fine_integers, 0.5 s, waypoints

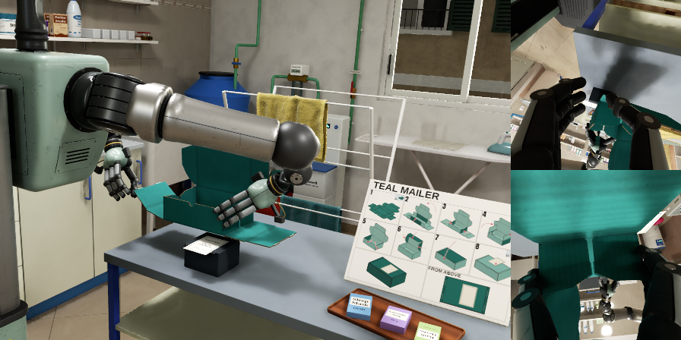R 518 -239 163, -4 77 -64, -100 -1 6, 126, tips 0 -88 137, 23 65 147, 0 77 144, -23 78 145. L 456 127 161, -20 -57 -79, 97 0 -24, 30, tips 0 25 145, 23 -23 147, 0 -23 147, -23 -23 146. Base. Camera -643 -977 639, 83 49 -25, 52 -85 5
51761,-23921,16336,-17006,17354,8539,12610,0,-8797,13729,2303,6542,14714,0,7704,14416,-2303,7782,14459,45578,12697,16094,18682,20210,-8504,2970,0,2470,14498,2303,-2314,14702,0,-2270,14703,-2303,-2269,14634,0,0,0

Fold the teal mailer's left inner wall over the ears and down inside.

51663,-23695,16375,-17146,17244,8590,12610,0,-7554,14437,2303,6066,14905,0,6911,14712,-2303,6579,14911,45583,12755,16141,18696,20160,-8521,3084,0,2561,14569,2303,-2303,14708,0,-2259,14709,-2303,-2259,14639,1480,-7014,560
